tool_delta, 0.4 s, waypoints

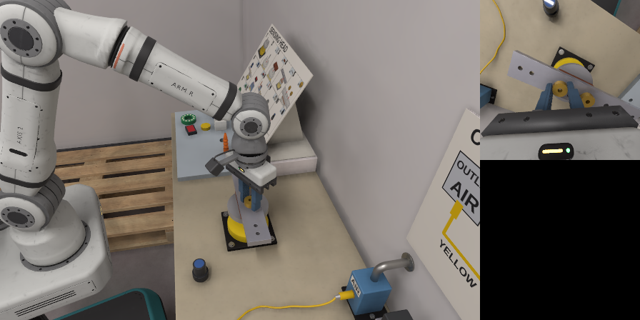R 15 555 542, 0 100 0, -66 0 75, 27. Camera 673, -1 63 78, 100 2 0

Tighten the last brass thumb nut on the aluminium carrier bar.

R500500502500500603473
